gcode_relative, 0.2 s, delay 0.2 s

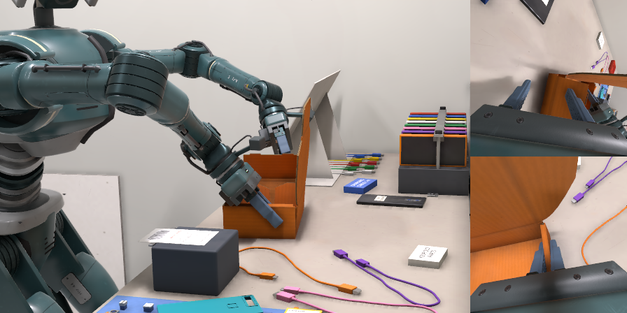R 512 -104 40, 67 -1 -74, -1 -100 1, 8. L 519 172 81, 31 -58 -75, -1 -79 61, 69. Base. Camera 659 -1480 432, -16 97 -19, 99 15 -3

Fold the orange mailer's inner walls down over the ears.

T1 G91 G1 X0.0 Y0.0 Z0.0 A0.0 B0.0 C0.0 S0.2
T2 G91 G1 X-0.7 Y-21.0 Z0.1 A2.1 B-0.3 C0.8 S44.3
